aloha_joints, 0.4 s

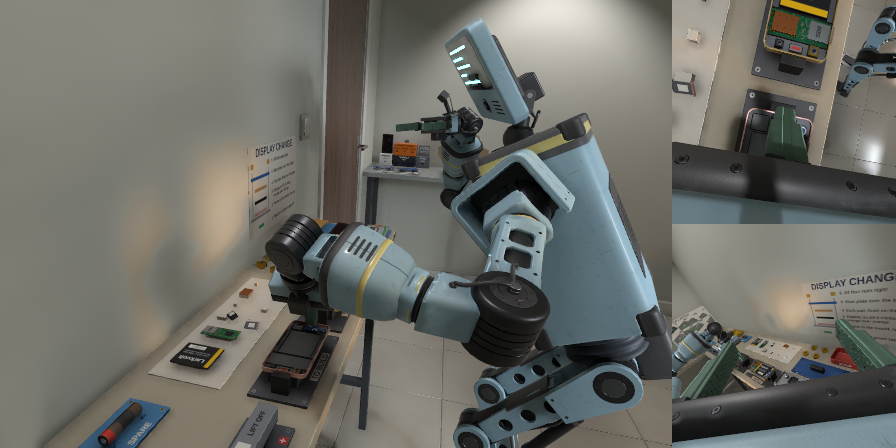R joints 91 23 -21 139 -118 75 36, 416 -36 369, 50 86 -7, 85 -51 -11, 110. L joints -18 72 58 101 -73 93 -73, 354 536 51, 15 -45 -88, -95 -31 -1, 0. Torso joints 371. Base. Camera -43 1112 459, 50 -81 -30, -85 -53 4
[-0.315, 1.258, 1.011, 1.759, -1.272, 1.622, -1.282, 0.00, 1.587, 0.404, -0.369, 2.432, -2.068, 1.304, 0.620, 1.00, 0.371, 0.000, 0.000, 0.000]

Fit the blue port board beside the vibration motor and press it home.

[-0.356, 1.268, 0.994, 1.751, -1.267, 1.572, -1.303, 0.00, 1.587, 0.401, -0.374, 2.427, -2.072, 1.302, 0.617, 1.00, 0.372, 0.000, 0.000, 0.000]
